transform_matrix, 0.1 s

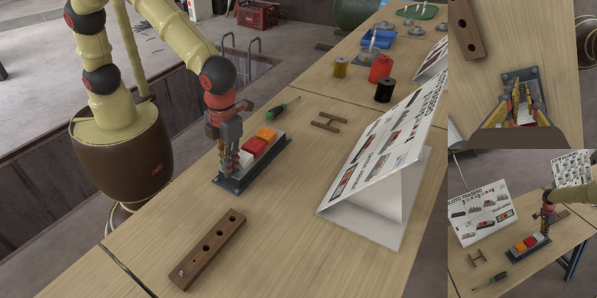R 618 -26 65, 1 0 -100, -98 21 -1, 12. Base. Camera 1005 -461 628, -51 56 -65, 78 62 -8
matrix: -0.210 -0.978 0.007 0.618 -0.978 0.210 0.002 -0.026 -0.003 -0.007 -1.000 0.065; gripper: 0.012
base: 0.000 0.000 0.000

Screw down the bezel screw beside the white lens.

matrix: 0.203 -0.979 0.005 0.621 -0.979 -0.203 0.004 -0.026 -0.003 -0.006 -1.000 0.064; gripper: 0.007
